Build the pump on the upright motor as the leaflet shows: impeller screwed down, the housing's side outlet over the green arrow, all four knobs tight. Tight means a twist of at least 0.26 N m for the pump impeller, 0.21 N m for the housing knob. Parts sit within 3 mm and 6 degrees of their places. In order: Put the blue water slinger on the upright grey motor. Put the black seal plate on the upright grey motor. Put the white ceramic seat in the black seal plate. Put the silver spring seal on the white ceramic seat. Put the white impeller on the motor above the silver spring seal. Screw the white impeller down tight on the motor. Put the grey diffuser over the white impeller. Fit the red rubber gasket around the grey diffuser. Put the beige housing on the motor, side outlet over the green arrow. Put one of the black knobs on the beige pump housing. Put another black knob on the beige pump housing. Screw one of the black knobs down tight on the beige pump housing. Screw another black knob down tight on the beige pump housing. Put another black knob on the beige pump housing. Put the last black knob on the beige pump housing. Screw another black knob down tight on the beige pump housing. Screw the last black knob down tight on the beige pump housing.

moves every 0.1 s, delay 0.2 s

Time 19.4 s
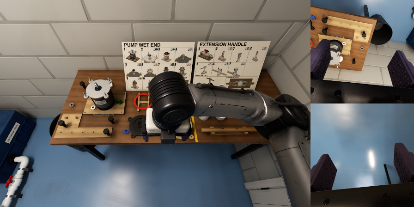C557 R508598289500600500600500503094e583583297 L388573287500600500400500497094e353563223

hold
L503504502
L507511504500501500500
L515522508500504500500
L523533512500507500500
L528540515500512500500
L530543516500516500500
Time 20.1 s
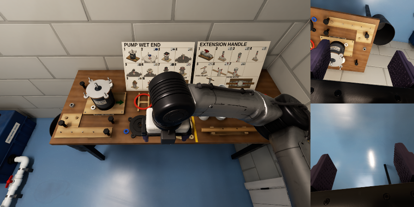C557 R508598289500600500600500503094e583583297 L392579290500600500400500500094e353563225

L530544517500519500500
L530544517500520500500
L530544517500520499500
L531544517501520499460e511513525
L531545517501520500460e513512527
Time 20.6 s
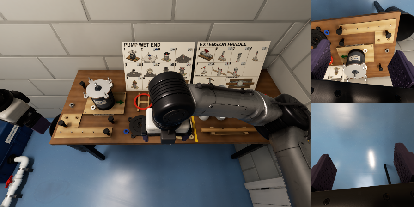C557 R508598289500600500600500503094e583583297 L408601299500600499405500531094e356569235

L530544516500520500460e515517527
L530544516500520500460e518521528
L531544517501520500464e520520528
L531545517501520500500e522521528
L531545517500520500500e523520527
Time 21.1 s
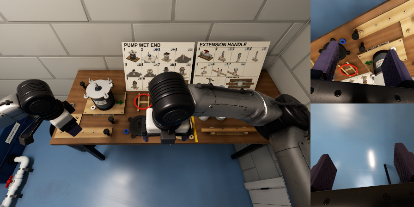C557 R508598289500600500600500503094e583583297 L424625307500600500422500563067e364578250

L531544517500520500500
L530544517500519500500
L530544517501519500500
L530544517501520499500
L530545517500520499500
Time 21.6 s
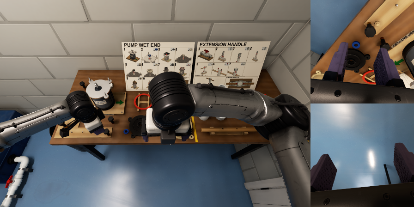C557 R508598289500600500600500503094e583583297 L440648316500600499449500586044e376589264

L529545517500518500500
L528545516501514500500
L526544515501509500500e534520515
L519538511501505500500
L510528507
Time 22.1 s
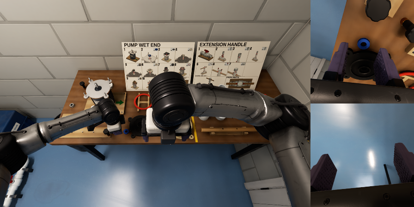C557 R508598289500600500600500503094e583583297 L455672325500600499478501597044e393601274

L502516503
hold
hold
hold
hold
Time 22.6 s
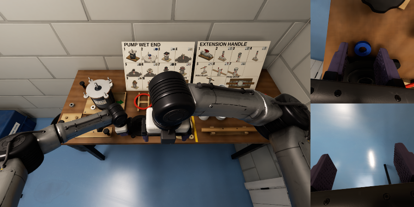C557 R508598289500600500600500503094e583583297 L459682327500600500481500598044e401607277

hold
L500506501
L500512501
L500515500499500501500
L500513500
L500508500500500500500
hold
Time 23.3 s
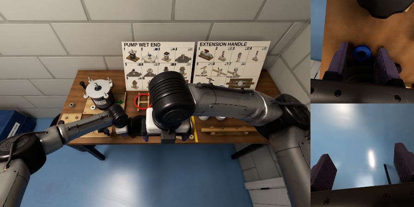C557 R508598289500600500600500503094e583583297 L459686328500600500480500598044e403609277

hold
L500500501500500500477
hold
L500500500
hold
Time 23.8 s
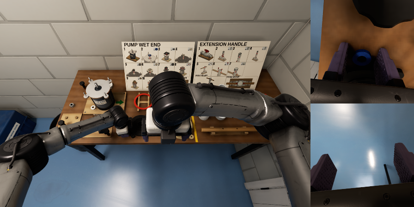C557 R508598289500600500600500503094e583583297 L459688328500600500480500598044e404610276

hold
hold
hold
hold
L500499500
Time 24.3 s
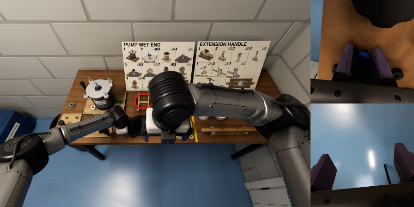C557 R508598289500600500600500503094e583583297 L459688328500600500480500598029e404610276

L500493500500500500490
L500485499
L501475490500501500500
L502468479500503500500
L504465470500504500500
L504466465499505500500e479482495
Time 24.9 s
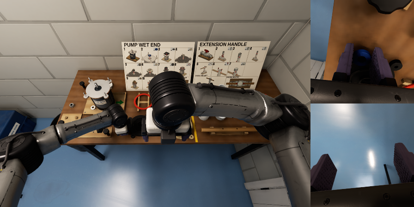C557 R508598289500600500600500503094e583583297 L459680325500600500481500598029e401607276

L505466462499506500500
L505467461499506500500
L506469462499505500500
L505471464499504500500
L504478473
